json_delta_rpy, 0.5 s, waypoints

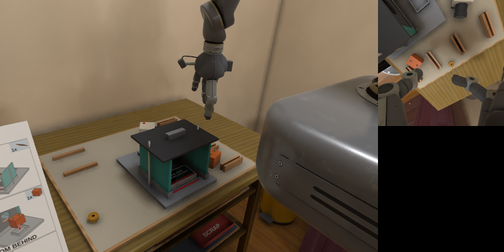R 611 -191 174, 3 -1 -100, 83 -55 3, 60, tips 0 -52 176, 30 125 157, 0 31 161, -30 125 157. Base. Camera 19 363 504, 69 -57 -45, -61 -79 7

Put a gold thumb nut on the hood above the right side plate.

{"arm": {"position": {"x": 20.8, "y": -43.2, "z": -56.2}, "rotation": {"roll": -0.4, "pitch": -0.2, "yaw": -23.8}, "grip": 0.23, "thumb": {"thumb_x": 0.0, "thumb_y": 20.6, "thumb_z": -17.7}, "index": {"index_x": 0.0, "index_y": 0.3, "index_z": -0.3}, "middle": {"middle_x": 0.0, "middle_y": -4.2, "middle_z": -1.3}, "ring": {"ring_x": 0.0, "ring_y": 0.1, "ring_z": -0.1}}, "base": {"forward": -0.2, "left": 0.0, "turn_left": 0.0}}
